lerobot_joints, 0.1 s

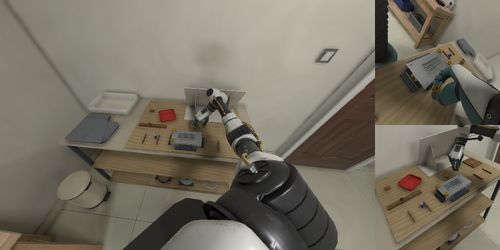R joints 32 45 59 74 -95 -83, 450 -495 106, -1 0 -100, 41 91 0, 15, tips 15 33 124, 24 62 125, 6 64 125, -10 43 55, -22 42 51. Torso joints 414. Base. Head -39 45. Camera 58 -57 719, 54 -44 -72, -63 -78 0
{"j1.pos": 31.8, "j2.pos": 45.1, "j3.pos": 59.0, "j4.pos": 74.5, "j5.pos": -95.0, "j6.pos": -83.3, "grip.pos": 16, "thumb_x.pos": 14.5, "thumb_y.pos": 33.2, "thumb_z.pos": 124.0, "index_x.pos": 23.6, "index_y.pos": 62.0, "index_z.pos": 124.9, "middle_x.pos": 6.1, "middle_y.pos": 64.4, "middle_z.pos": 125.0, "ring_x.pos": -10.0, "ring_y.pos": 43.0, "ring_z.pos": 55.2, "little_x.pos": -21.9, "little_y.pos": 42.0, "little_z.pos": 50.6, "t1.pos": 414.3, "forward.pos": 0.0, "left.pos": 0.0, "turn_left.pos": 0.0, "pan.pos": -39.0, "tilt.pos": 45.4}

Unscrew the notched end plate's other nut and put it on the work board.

{"j1.pos": 23.0, "j2.pos": 49.0, "j3.pos": 67.5, "j4.pos": 74.7, "j5.pos": -75.6, "j6.pos": -56.5, "grip.pos": 0, "thumb_x.pos": 16.5, "thumb_y.pos": 56.2, "thumb_z.pos": 115.0, "index_x.pos": 21.9, "index_y.pos": 51.9, "index_z.pos": 121.6, "middle_x.pos": 5.6, "middle_y.pos": 50.8, "middle_z.pos": 119.4, "ring_x.pos": -10.6, "ring_y.pos": 43.0, "ring_z.pos": 55.6, "little_x.pos": -21.6, "little_y.pos": 42.0, "little_z.pos": 50.7, "t1.pos": 414.3, "forward.pos": -0.1, "left.pos": -0.1, "turn_left.pos": 0.0, "pan.pos": -39.0, "tilt.pos": 45.4}
